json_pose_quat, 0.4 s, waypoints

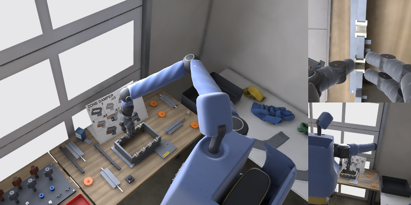R 736 -230 91, 3 0 -100, -99 12 -3, 15, tips 0 -19 176, 15 19 178, -15 19 178. Base. Camera -164 689 1736, 42 -55 -72, -76 -64 5
{"arm": {"position": [0.736, -0.230, 0.091], "rotation": [0.014, -0.664, 0.747, -0.011], "gripper": 0.015, "thumb": [0.000, -0.019, 0.176], "index": [0.015, 0.019, 0.178], "middle": [-0.015, 0.019, 0.178]}, "base": [0.000, 0.000, 0.000]}

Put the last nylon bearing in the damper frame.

{"arm": {"position": [0.715, -0.291, 0.114], "rotation": [0.013, -0.664, 0.748, -0.006], "gripper": 0.035, "thumb": [0.000, -0.029, 0.176], "index": [0.015, 0.028, 0.178], "middle": [-0.015, 0.029, 0.178]}}
